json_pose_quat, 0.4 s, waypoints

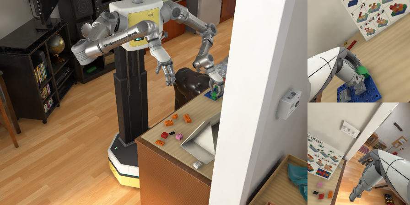R 659 -201 457, 0 0 -100, 100 0 0, 104, tips 9 -10 133, 25 112 135, 7 113 135, -11 113 131. L 455 344 58, 2 -2 -100, -98 -20 -2, 25, tips 15 -31 134, 25 -73 135, 6 -72 135, -12 -46 60. Base. Camera 1718 -911 1187, -70 43 -57, 53 85 -2
{"right": {"position": [0.659, -0.201, 0.457], "rotation": [0.001, -0.707, -0.707, 0.001], "gripper": 0.104, "thumb": [0.009, -0.010, 0.133], "index": [0.025, 0.112, 0.135], "middle": [0.007, 0.113, 0.135], "ring": [-0.011, 0.113, 0.131]}, "left": {"position": [0.455, 0.344, 0.058], "rotation": [0.001, -0.774, 0.634, -0.013], "gripper": 0.025, "thumb": [0.015, -0.031, 0.134], "index": [0.025, -0.073, 0.135], "middle": [0.006, -0.072, 0.135], "ring": [-0.012, -0.046, 0.060]}, "base": [0.000, 0.000, 0.000]}

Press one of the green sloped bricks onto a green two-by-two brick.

{"left": {"position": [0.454, 0.344, 0.048], "rotation": [0.000, -0.774, 0.633, -0.012], "gripper": 0.011, "thumb": [0.017, -0.064, 0.121], "index": [0.023, -0.056, 0.129], "middle": [0.006, -0.055, 0.128]}}
